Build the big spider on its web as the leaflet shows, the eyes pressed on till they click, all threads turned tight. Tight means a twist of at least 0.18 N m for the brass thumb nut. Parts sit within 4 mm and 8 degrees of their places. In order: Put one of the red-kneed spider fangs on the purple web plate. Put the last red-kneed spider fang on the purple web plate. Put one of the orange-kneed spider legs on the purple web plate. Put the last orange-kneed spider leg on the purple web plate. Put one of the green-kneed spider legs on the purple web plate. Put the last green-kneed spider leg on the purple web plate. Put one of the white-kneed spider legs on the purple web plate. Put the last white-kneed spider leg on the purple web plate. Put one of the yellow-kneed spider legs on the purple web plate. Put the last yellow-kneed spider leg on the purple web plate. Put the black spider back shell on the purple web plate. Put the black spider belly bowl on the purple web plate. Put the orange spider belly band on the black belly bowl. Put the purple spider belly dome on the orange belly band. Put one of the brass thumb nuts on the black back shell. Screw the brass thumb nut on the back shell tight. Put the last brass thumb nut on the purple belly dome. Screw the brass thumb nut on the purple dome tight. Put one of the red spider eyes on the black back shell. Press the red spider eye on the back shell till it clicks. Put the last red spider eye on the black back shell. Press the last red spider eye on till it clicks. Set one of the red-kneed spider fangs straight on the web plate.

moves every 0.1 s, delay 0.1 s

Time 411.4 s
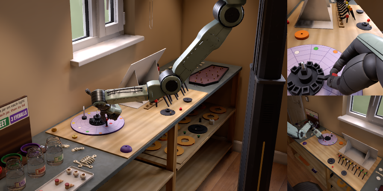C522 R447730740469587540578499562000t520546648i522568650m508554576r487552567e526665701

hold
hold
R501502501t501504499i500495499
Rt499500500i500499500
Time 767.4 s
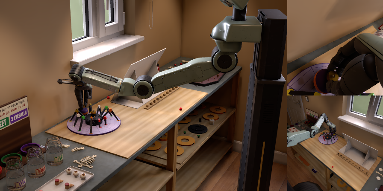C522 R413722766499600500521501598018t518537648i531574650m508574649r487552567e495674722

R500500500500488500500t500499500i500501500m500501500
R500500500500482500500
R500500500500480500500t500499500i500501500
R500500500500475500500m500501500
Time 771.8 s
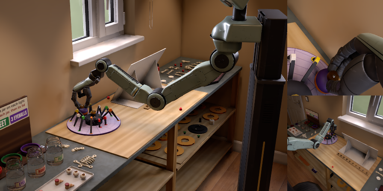C522 R413722767500600499408500539018t518537648i532574650m508574649r487552568e516703733

R500501500501539500500
R500501500501540500500t505511497i498493498
R500501500501540499500
R500501499500539499500
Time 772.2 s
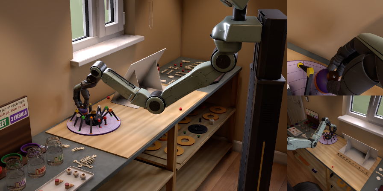C522 R414723767499600499439500580018t517537648i532573649m508575649r487552568e510699725

R499501499500538500500t507512497
R500500500501529499500t504507499i499496499m499496499
R501500500501501499500t500501500i500501500m500499500
R502501501500476500500t499499500m500499500
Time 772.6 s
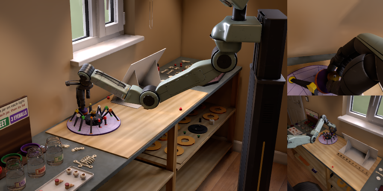C522 R413722766500600500480500598017t518538648i532573649m508575649r487552568e505692722

R502501501499466500500t499499500i500502500m501500500
R501501501499464500500t499499500i500501500m500501500
R500501500500463500500t499499500i500501500m500502500
R500500500500463500500t500498500i500502500m500503500
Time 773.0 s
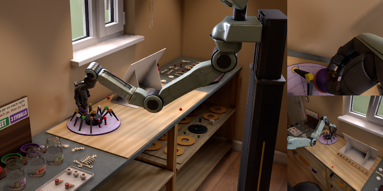C522 R414723767501600500436501577021t518536648i532576650m508576649r487552568e513701727

R500500500499463501500m500503500
R500500500499463501500
R500499500499463501500
R499499501499464501500
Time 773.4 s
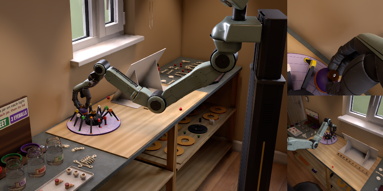C522 R414723767501600500405501532025t518534648i532578650m508578649r487552568e516702735

R499500501499464500500r500500501
R500499501499468501500i500501500r500499503
R500499500499482501500m500501501
R500499500
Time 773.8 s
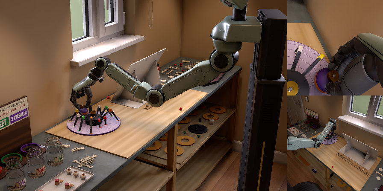C522 R414723767501600500401501484025t518534648i532578650m508578649r487552570e514697742

Ri499501500r500499502
hold
R500500500500495500500m500499500
R500500500500481500500
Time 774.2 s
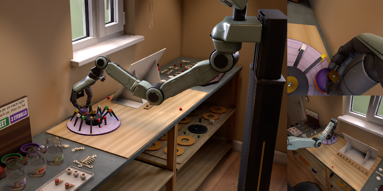C522 R414723767500600500402500479026t518534648i531579650m508579650r487550572e514696743

R500499500500471500500t502501500i500499500r500498508
R500499500499480500500t502505500i500495500m500496500
R500500500499493500500t501508500i500492500m500493500
Rt500509500i500490500m500490500
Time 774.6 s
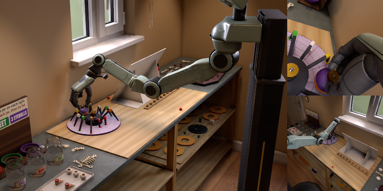C522 R413722767500600500412500453021t519536648i531576650m508577650r487548579e511688747

R500500500t501511497i499496499m500495498r500500499
Rt503527489i497490495m499489493r500500496
Rt506541480i496483492m499483490
Rt505539481r500500496
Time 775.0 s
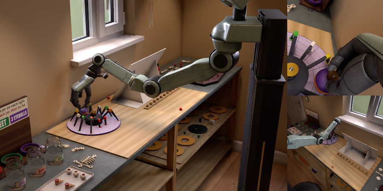C522 R413722767500600500412500453016t520539648i531574650m508575649r487548577e511688747

Rt505540481i497479492m499481491r500500497
Rm499481492r500500497
Rr500500497
Rr500501497
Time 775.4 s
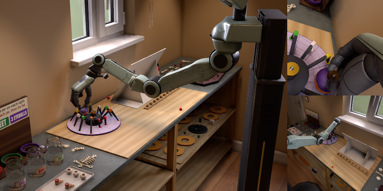C522 R414722767500600499412500453014t520540648i531574649m507573648r487548573e511688747

R500500499500501500500
R500500499500508500500r500501497
R500500499500515499500
R499500499501518499500
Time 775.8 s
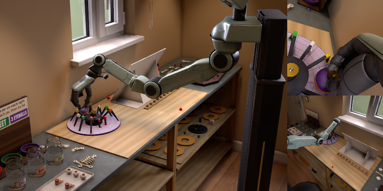C522 R414722767500600499408500461014t519540648i532573649m507573648r487550570e512692746

R499500500501518500500r500502498
R499500500500519500500
R499500501500521500500
R499500501500521500500
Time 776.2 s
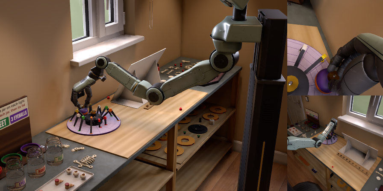C522 R414722766500600499401500488013t514540647i532571649m507573648r487551567e515699741

R499500501501521499500
R499500501501521499500t513540481i496483493
R500500502500522500500
R500500502500522500500
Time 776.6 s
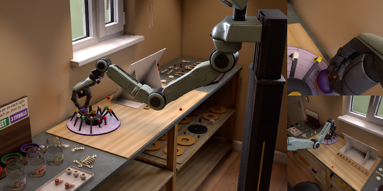C522 R413722766500600500402500518013t512540647i532570649m507574649r487552567e516702735

R500500502500520499500t516540481
R500500502500513499500
hold
hold
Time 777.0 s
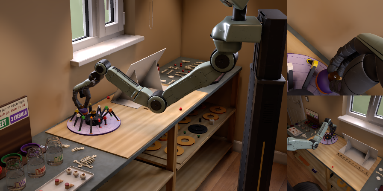C522 R413722766499600499408499540013t512540647i532570649m507574649r487552567e516703733

Rt518540481
hold
hold
Rt519540480m500480491
hold
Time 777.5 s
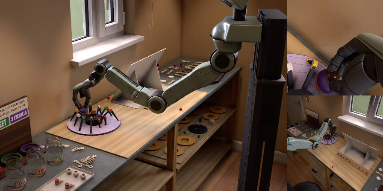C522 R413722766499600500408499540013t513540647i532570649m508574649r487552567e516703733

hold
Rt518541480i495482492
R500500501500501499500t518538482i495483493m497482493
R500500501500497499500t518532486i496486494m498485494
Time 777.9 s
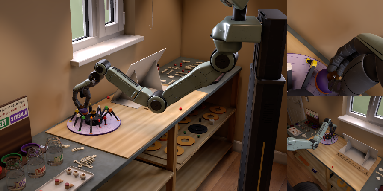C522 R413722766500600500408500540014t515540648i532571649m509574649r487552567e516703733

R500501502500494499500t518525491i496490496m498489496
R500501502500493500500t515520493i497492497m500492497
R500501502500494500500t508514496i498494498m500494498
Rt500505498i500497499m500498499
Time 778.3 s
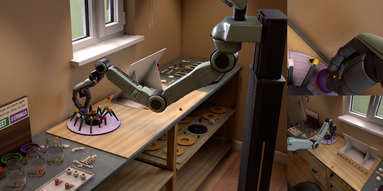C522 R414722766500600500404500529016t521539648i532573649m508574649r487552567e516703734

Rt496500500i500499500m501500500
Rm500501500
Rt498500500i500501500m500501500
R500501501m500501500
Rt499498499i500503499m500503500
